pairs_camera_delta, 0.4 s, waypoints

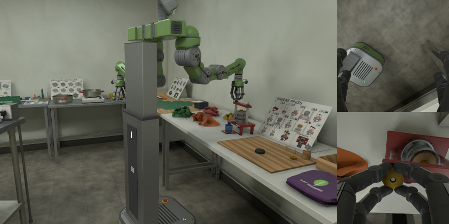R 513 -100 1850, -2 98 22, 43 20 -88, 1, tips 19 -9 145, 18 9 144, -18 9 145, -18 -7 145. L -396 -122 2062, -1 98 21, 36 -20 91, 126, tips 18 74 147, 18 -74 147, -18 -74 147, -18 74 147. Base. Camera 530, 1 -98 -22

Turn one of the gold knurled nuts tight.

R: position x=+0 y=-1 z=+0 rotation rx=-0.9 ry=+51.3 rz=+10.9 grip=-1 thumb thumb_x=-1 thumb_y=+7 thumb_z=-4 index index_x=+0 index_y=-11 index_z=-4 middle middle_x=+0 middle_y=-13 middle_z=-5 ring ring_x=+0 ring_y=+13 ring_z=-6 | base forward=+0 left=+0 turn_left=+0.0
